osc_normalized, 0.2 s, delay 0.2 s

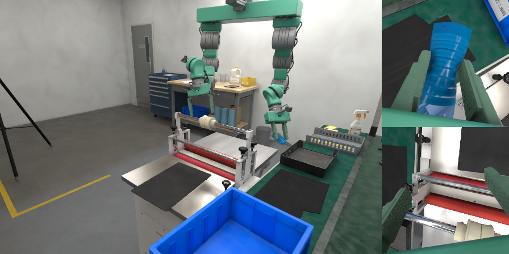R 456 -28 1132, 18 27 -95, 24 -94 -23, 104. L 359 360 1032, 46 38 -80, 64 -76 0, 39. Base. Camera 1403 523 1434, -79 -52 -33, -55 84 0

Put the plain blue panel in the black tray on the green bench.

[0.000, 0.000, 0.000, 0.000, 0.000, 0.000, -1.00, 0.000, 0.000, 0.000, 0.000, 0.000, 0.000, 0.25, -0.255, -0.011, 0.134]
